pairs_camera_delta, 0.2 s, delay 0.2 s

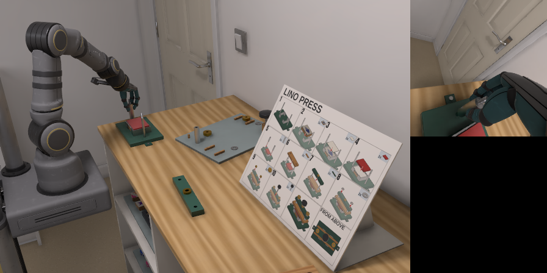R -272 -108 1728, 3 88 47, 52 -42 75, 11, tips 13 26 104, 20 49 106, 5 49 105. Base. Camera 1652, -7 -90 -43

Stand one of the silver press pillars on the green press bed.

position x=+1 y=+15 z=+7 rotation rx=+0.1 ry=-0.1 rz=+0.0 grip=-11 thumb thumb_x=+1 thumb_y=+8 thumb_z=-2 index index_x=-1 index_y=-4 index_z=-1 middle middle_x=+0 middle_y=-3 middle_z=-1 | base forward=+0 left=+0 turn_left=+0.0
